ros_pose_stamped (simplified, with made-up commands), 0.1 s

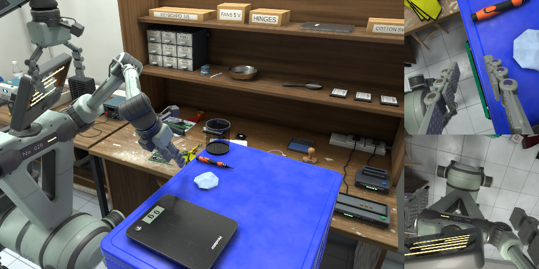R 333 -24 559, 0 0 -100, 0 -100 0, 116. L 590 98 329, 8 50 -86, 99 -15 0, 40. Camera 1027 -558 838, -41 78 -48, 89 46 0
right_pose: {position: {x: 0.3328, y: -0.0244, z: 0.5590}, orientation: {x: -1.000, y: 0.001, z: 0.000, w: 0.001}}
right_gripper: {position: 0.1160}
left_pose: {position: {x: 0.5899, y: 0.0983, z: 0.3294}, orientation: {x: -0.732, y: -0.629, z: -0.199, w: 0.169}}
left_gripper: {position: 0.0400}

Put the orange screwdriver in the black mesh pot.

right_pose: {position: {x: 0.3327, y: -0.0243, z: 0.5591}, orientation: {x: -1.000, y: 0.001, z: 0.000, w: 0.001}}
left_pose: {position: {x: 0.5928, y: 0.1168, z: 0.3334}, orientation: {x: -0.813, y: -0.521, z: -0.220, w: 0.140}}
